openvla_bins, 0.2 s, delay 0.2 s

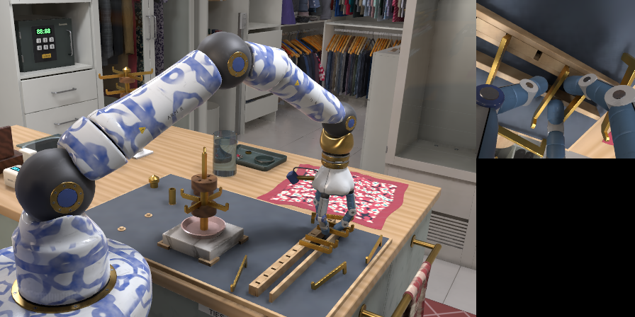R 207 153 1152, -2 94 34, 55 -27 79, 20, tips 0 -18 146, 16 9 146, -15 9 146. Base. Camera 572, 3 -94 -34

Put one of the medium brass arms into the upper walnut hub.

128 128 128 128 128 128 20 128 131 128 125 126 128 131 126 128 128 128 128
